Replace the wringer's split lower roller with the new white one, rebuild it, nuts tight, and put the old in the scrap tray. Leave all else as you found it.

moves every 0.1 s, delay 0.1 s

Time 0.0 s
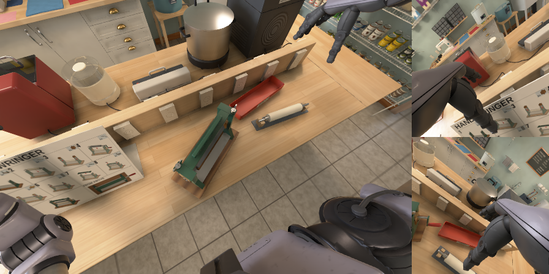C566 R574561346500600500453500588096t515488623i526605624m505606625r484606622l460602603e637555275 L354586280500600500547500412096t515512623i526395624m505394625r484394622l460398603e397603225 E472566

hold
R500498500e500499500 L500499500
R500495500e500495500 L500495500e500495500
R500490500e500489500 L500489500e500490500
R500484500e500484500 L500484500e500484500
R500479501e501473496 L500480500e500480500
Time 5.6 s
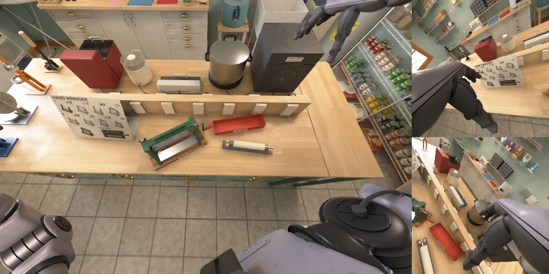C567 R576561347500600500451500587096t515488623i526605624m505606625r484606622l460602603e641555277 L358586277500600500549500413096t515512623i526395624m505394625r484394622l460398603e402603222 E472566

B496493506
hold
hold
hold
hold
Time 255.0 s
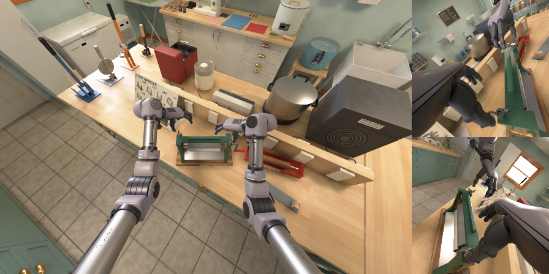C559 R523654342482598500414485549085t515497625i525597626m505597626r489540566l473538559e545637258 L466654359517598500415515450085t515503624i525404625m505403625r489460566l473462560e445624271 E500560

R500513499 L503512503
R500514498499501499500 L502514502
R499511499 L501511501
R495507498500500500500 L503507504
R492503496 L506503506
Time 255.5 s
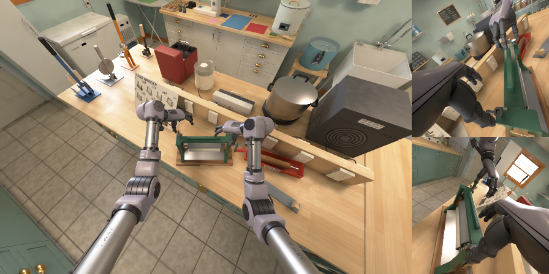C559 R522660341483599499415486550085t515497625i525597626m505597626r489540566l473538559e544638256 L467659361518598500415515449085t515503624i525404625m505403625r489460566l473462560e446623272 E500560

R489500498 L509500506
R488500500 L510500504
R489500503t501502500 L512499502t500497501
R489500506t502503500 L512499499t500495501
R491499508t502504500 L512500496
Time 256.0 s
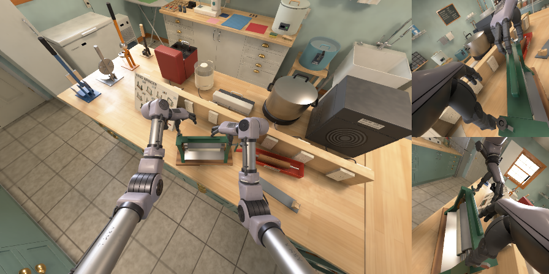C559 R517660342483599499414486550089t514493624i525597626m505597626r489540566l473538559e540637256 L472659363517598500415515449089t513507623i525404625m505403625r489460566l473462560e449621273 E500560

R493499509t501506501 L510500493t502493502
R497499511 L508500490
R499500512t499506501 L506500489t504495501
R502500512t499506501 L503501488
R505499511 L499501488t504499500
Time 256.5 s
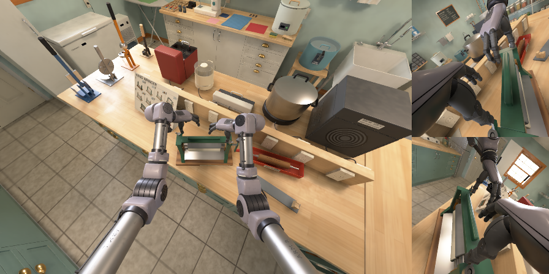C559 R515660347483599499415486550084t517498625i525597626m505597626r489540566l473538559e540634260 L476659358517598500415515450081t514499625i525404625m505403625r489460566l473462560e452626269 E500560

R509500509t497503500 L496501489t504502500
R509500507t497500500 L494501491t503503500
R506500504t496498500 L496501494t502505499
L498501497t501506499
Rt497496499 Lt500506499
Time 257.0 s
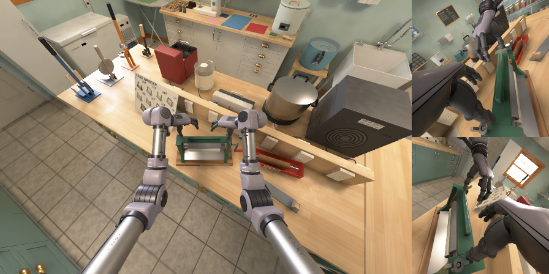C559 R518660350483599499415486550081t516501625i525597626m505597626r489540566l473538559e542632263 L474659354517598500415515449081t517500625i525404625m505403625r489460566l473462560e451630266 E500560

Rt497496499 Lt500506499
Rt497495499
Rt498495499 Lt499505499
Rt498495499 Lt499505499
hold
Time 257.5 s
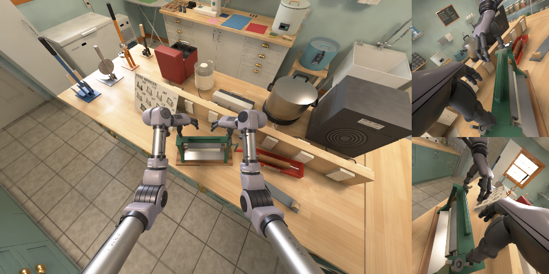C559 R518660350483599500415486550084t514498625i525597626m505597626r489540566l473538559e542632263 L474660354517598500415515449085t517503625i525404625m505403625r489460566l473462560e451630266 E500560

Rt499496499 Lt498504499
Rt499496499
Rt500496499
Rt500496499
Lt498503499
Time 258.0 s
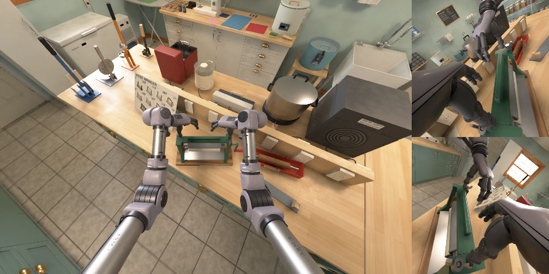C559 R518660350483599500415486550085t514497624i525597626m505597626r489540566l473538559e542632263 L474660354518598500415515449086t516504624i525404625m505403625r489460566l473462560e451630265 E500560

R502500500 L499499500
R506500500t501496499 L495499498
R510500500 L490500497t498502499
R512500497 L488500498
R511501494 L488500500t499503500
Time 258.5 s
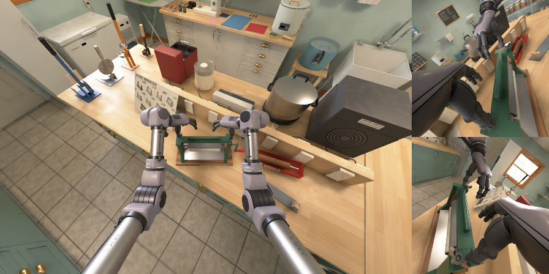C559 R522659350483599500415485550085t515497624i525597626m505597626r489540566l473538559e545633263 L471659353517598500415515449084t515503624i525404625m505403625r489460566l473462560e449630265 E500560

R510501492 L488500503
R507500490 L489501506
R504500489 L492500509
R501501488t501497500 L494500511t498501499
R498500488t501498500 L497500512
